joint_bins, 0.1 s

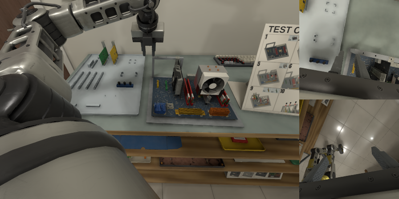R joints 150 -11 115 95 32 82 115, 333 -439 272, 0 0 -100, 0 -100 0, 110. L joints 105 76 -90 105 -104 95 70, 450 435 145, 28 26 -93, 69 -72 1, 27. Torso joints 358. Base. Head 46 45. Camera 96 59 374, 49 51 -70, 72 -69 0

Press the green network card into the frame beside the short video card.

128 128 128 128 128 128 128 255 127 136 130 122 127 125 114 63 128 128 128 128 128 128
